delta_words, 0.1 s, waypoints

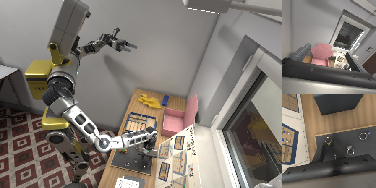R 134 880 472, -6 90 -44, -99 0 13, 30. L -10 372 990, 94 7 -34, -32 -14 -94, 110. Base. Camera 903, 7 60 80, 99 -12 0

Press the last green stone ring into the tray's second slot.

R down 1 tipaway 0 open 1 L down 1 B500500500
